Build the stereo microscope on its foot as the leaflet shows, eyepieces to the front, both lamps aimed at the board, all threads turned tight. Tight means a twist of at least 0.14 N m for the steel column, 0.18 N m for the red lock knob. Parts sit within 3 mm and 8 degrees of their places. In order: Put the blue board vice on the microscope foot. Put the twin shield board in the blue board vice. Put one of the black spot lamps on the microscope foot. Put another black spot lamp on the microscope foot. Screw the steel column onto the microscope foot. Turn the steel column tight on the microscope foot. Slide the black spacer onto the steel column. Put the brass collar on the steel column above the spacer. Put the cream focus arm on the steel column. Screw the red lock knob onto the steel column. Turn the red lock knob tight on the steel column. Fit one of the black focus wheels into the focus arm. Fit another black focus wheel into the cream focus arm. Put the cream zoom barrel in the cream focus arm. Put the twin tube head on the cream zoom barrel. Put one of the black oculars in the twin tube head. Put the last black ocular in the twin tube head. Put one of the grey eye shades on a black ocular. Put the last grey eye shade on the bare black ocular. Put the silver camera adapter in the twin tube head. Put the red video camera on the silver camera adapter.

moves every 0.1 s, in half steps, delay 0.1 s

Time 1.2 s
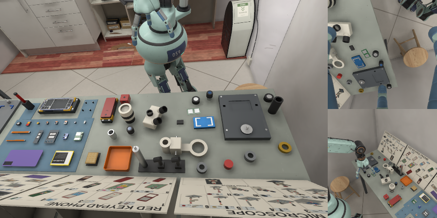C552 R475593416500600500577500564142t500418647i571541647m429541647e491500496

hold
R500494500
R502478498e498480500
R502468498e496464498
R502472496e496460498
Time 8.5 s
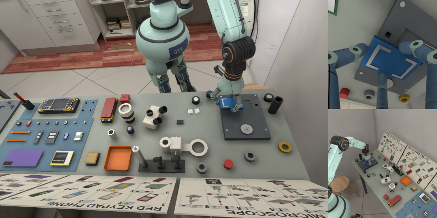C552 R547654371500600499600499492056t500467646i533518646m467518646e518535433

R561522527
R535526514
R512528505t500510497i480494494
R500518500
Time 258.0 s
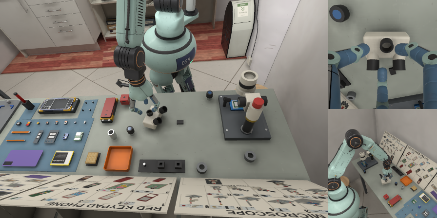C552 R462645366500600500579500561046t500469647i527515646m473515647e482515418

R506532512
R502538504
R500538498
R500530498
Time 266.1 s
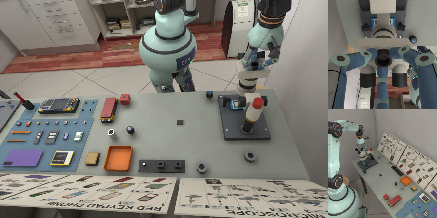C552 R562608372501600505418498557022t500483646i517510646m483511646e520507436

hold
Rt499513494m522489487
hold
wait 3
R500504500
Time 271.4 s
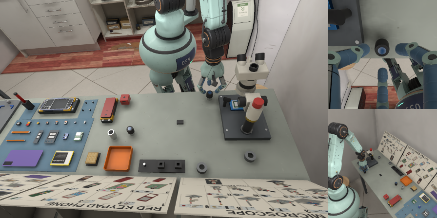C552 R531653392500600500417500555046t500469647i527516647m474516646e518511427

R500506502
R500520504
R502532504
R502536502
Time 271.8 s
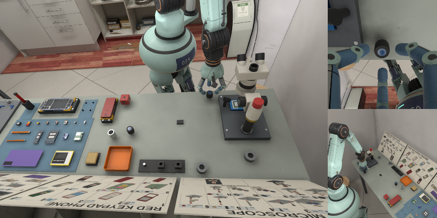C552 R531656393500600500417500555046t500469647i527516647m474516646e518512426

R500532502
R500524500
R500514500
hold
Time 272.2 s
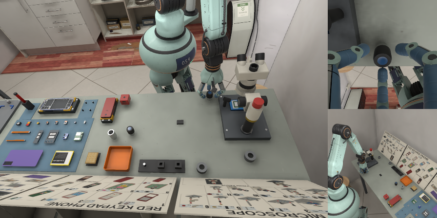C552 R531662393500600500417500555046t500469647i527516647m474516646e521517421

hold
hold
Rt500505500i495497500m504497500
hold
Rt500505500i495497499
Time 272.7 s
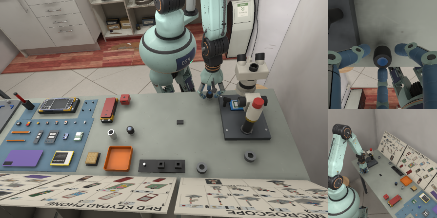C552 R531662393500600500417500555041t500472647i525515647m475515646e521517421

Rt500505500i495497499m504498500
Rt500505500i495497500m504498500
Rt500505500m504498500
Rt500505500i496498500m504498500
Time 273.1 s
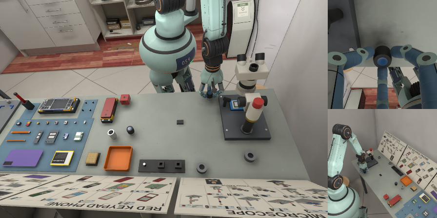C552 R531662393500600500417500555029t500478647i519511647m480512646e521517421

Rt500501500i499500500m504497500
Rt500503499i496497498m503498499
R500502500t500507497i491494496m507495496
Rt500509496i489493495m509495495
hold
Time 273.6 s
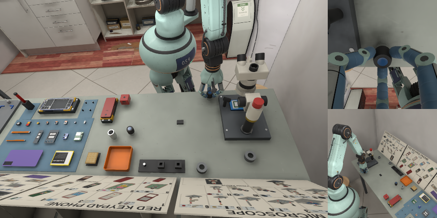C552 R531662393500600500417500555025t500480647i518510647m482511646e521517421

hold
hold
R500478500
R500452502498498500500
R504426506496492500500
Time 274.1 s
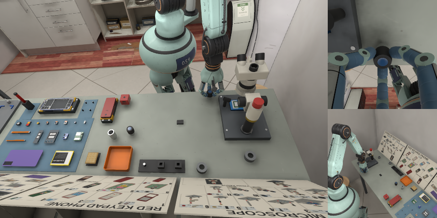C552 R531659393500600500417500555025t500480647i518510647m482511646e520516422

R510408510492482500500
R518398512488470502500
R524400516484460504500t500509496i488493494m510494495
R528400518480452508500t500510495i487492493m512493494
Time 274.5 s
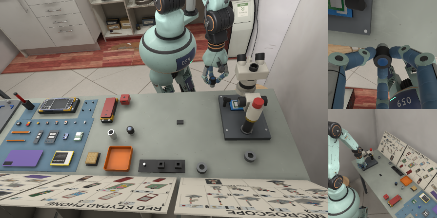C552 R534639395500600492408503540025t500480647i518510647m482511646e515504439

R532404518476446510500t500511495i486492493
R534412518476442512500
R536420518476442516500
R538426518476442520500m513492494
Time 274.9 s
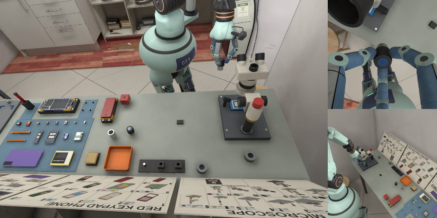C552 R541618398499596474400498498024t500480646i517510646m482511646e506496461

R538434516476442522500
R540444512476444524500
R542454508476446526500
R548460502476446530500
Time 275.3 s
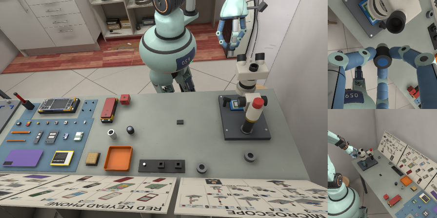C552 R550605401497589455412477458024t500480646i517510646m482511646e499494471

R552468498474448532500
R556478494474450534500
R558484492476452536500
R558492492478458534500
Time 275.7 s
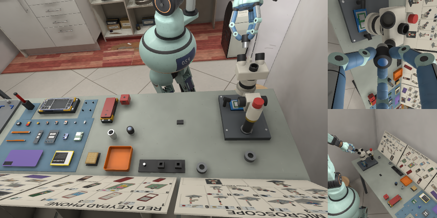C552 R561598400497579438444448436024t500480646i517510646m482511646e501494470

R552500490482466530500
R532512486488480520500
R512518480
R502512486
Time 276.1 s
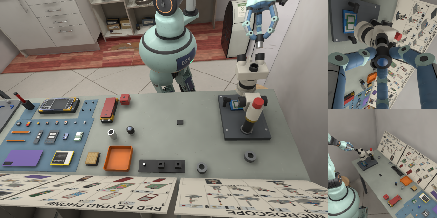C552 R570599396496571429470432433024t500480646i517510646m482511646e512496466

R500504496500498500500
hold
hold
R500506500
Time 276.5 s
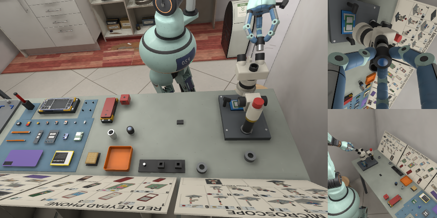C552 R570600395497571429470432433024t500480646i517510646m482511646e513496465

R502510498498502500500
R502510498
R502506498
R498504496
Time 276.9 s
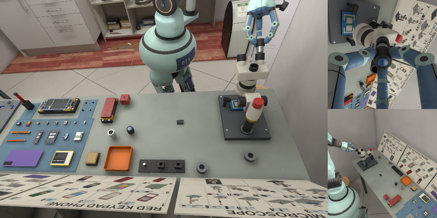C552 R571602395496570429470431434024t500480646i517510646m482511646e515497464

R496504494
R498504494
R500504494
R500504496
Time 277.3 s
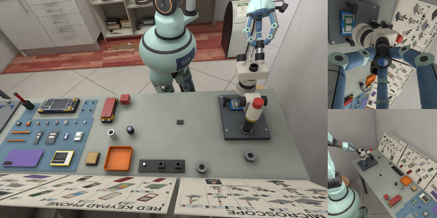C552 R570602394496570429470431434024t500480646i517510646m482511646e516497463

Rt500510496i487491493m513493494
hold
hold
R500504496
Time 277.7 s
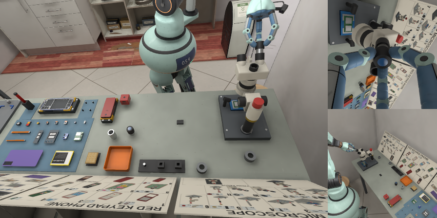C552 R570603393496570429470431434024t500480646i518510646m482511646e516497463

R500508492
R500510490500502500500
R500510490
R500508492
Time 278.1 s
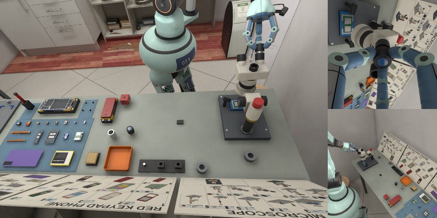C552 R570605392495570429469431434024t500480646i518510646m482511646e518498462

R500504494
hold
hold
Rt500508497i490494495m510495495
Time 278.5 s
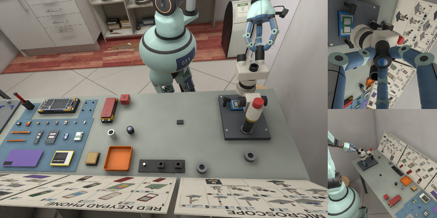C552 R570605391496570429469431434024t500480646i518510646m482511646e519498461

Rt500503499i496498499m503498499
Rt500499500i501500500m499500500
Rt500497500i503501500m497502500
Rt500495500i504502500m496502500
Rt500491500i508505500m492504500
Rt500493500i506504500m495503500
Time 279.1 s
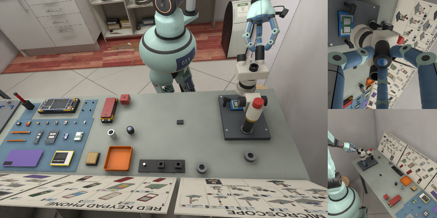C552 R570605391496570429469431434031t500477647i521511647m479512646e519498461

hold
Ri501501500
hold
hold
R500484518t500499500i501501500m499500500
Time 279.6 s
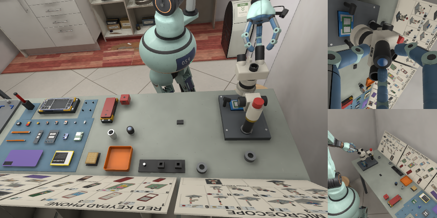C552 R570605391496570429469431434044t500470647i526515647m474515646e519498461

R496466534500502498500
R472466532504506494500
R444478516506510490500
R420490495510516484500
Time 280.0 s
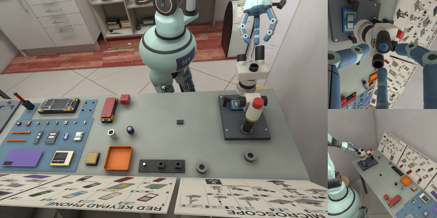C552 R566600396496571430465433434046t500469647i527516647m474515646e512496465

R402502483514522480500
R396514477516528476500
R398522473516532474500
R402530467518536474500
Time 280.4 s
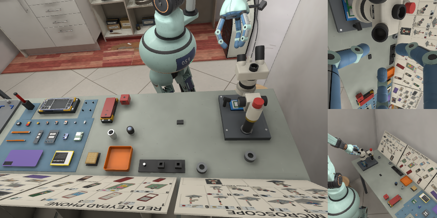C552 R545601393497579438443448436046t500469647i527516647m474515646e498493472

R406536465520540474500
R408540461520542474500
R408542459522544474500
R412542459522546476500
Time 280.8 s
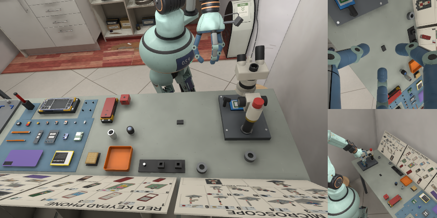C552 R524610385498588452417471452046t500469647i527516647m474515646e498493473

R412542459520546478500
R410540459520546482500
R408540459520546484500
R410540457520544486500
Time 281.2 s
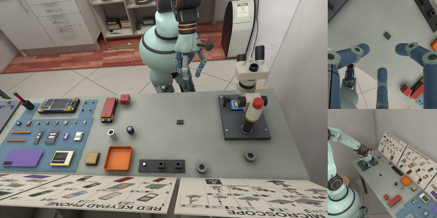C552 R504619377498594467402492482046t500469647i527516647m474515646e501495459

R410540459520544488500
R408542459520544490500
R408542459518540492500
R410542461516536494500
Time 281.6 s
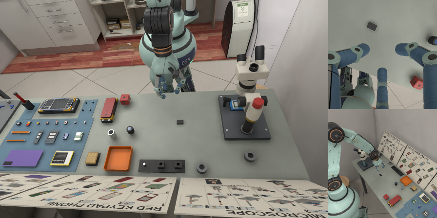C552 R484628368499598482401502515046t500469647i527516647m474515646e496501440

R410542463514536496500
R408540461512532498500
R408538461512528498500
R408540461510524500500
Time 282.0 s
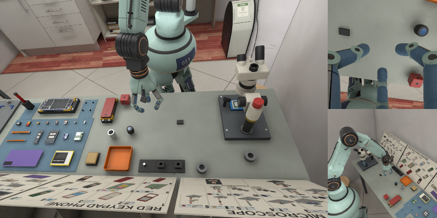C552 R463637360500600492408503540046t500469647i527516647m474515646e486510424

R410540461508520500500
R416544465506518500500
R426548469506514502500
R454546480502508502500
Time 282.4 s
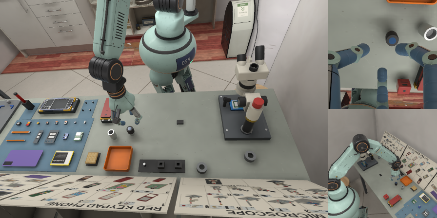C552 R444647352501600499416501554046t500469647i527516647m474515646e473523412

R484540492
R498524498
R502508500
R502500500500500500500
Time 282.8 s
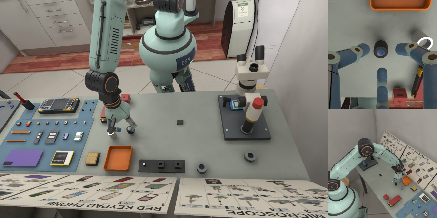C552 R440654351500600500417501555046t500469647i527516647m474515646e469530407

hold
hold
R504512506
R506526512
R504534508
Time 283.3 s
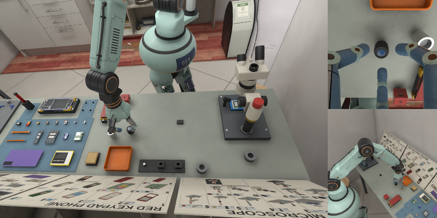C552 R440655351501600500417501556046t500469647i527516647m474515646e469531406

R500536502
R500530500
R500518500
R500508500
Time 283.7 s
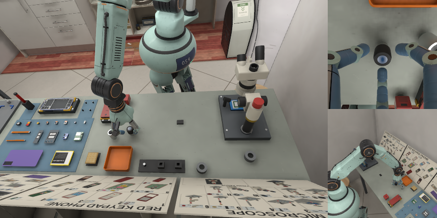C552 R441662352501600500417500555046t500469647i527516647m474515646e468534404

hold
hold
Rt500505500i495497500m504498500
hold
Rt500505500i495497500
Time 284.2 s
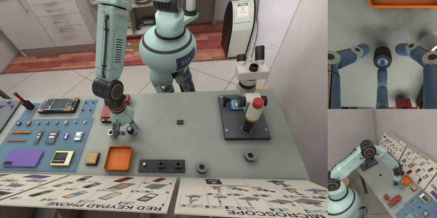C552 R441663352501600500417501555044t500470647i526515647m474515646e468535404

Rt500505500i495497500m504498500
Rt500505500i495497500m504498500
Rt500505500i495497500m504498500
Rt500505500i495497500m504498500
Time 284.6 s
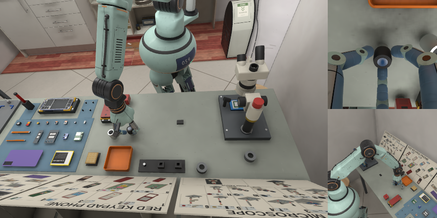C552 R441663352501600500417501555031t500477647i520512647m479512646e468535404

Rt500501500i499499499m501499500
Rt500504498i494496497m505497498
Rt500508496i489493494m510494495
Rt500511495i485491492m514492493
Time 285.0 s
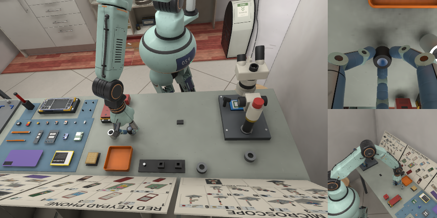C552 R441663352501600500417501555026t500479647i518510647m481511647e468535404

hold
Ri486492493
Rt500508496i488494494m511494495
Rt500507497i490495496m508495496
R500496500
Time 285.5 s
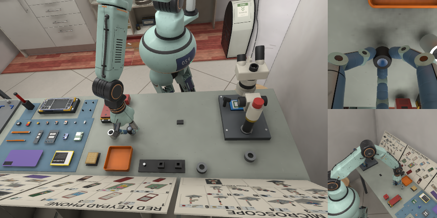C552 R441663352501600500417501555025t500480646i517510646m481511646e468535404

R502478502
R510458506500498502500m509495496
R534444514498494502500
R560438524496490500500
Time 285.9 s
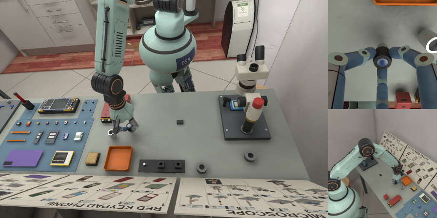C552 R443657353500600499416500554025t500480646i517510647m481511646e469531406

R578440531494486500500
R586444535492482500500i490493495m510495496
R586450535492478500500t500508497i489493494m511494495
R588450535490474502500t500510496i487492493m513494494
